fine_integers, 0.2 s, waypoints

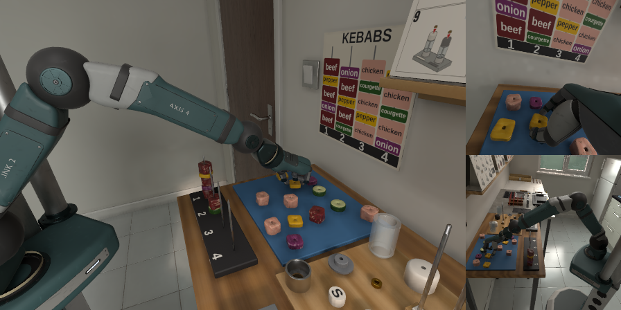R 525 507 31, -11 44 -89, 97 24 0, 17, tips 15 24 124, 15 67 126, 7 44 69. Base. Camera 654 -104 406, -42 81 -41, 90 43 -9
52505,50745,3099,-16937,-21601,-4041,1653,1518,2387,12420,1465,6692,12569,673,4389,6893,0,0,0

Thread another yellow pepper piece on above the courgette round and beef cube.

48220,46124,8724,-16950,-21606,-4050,161,1531,3078,12308,1545,6011,12435,676,4389,6506,1,0,5
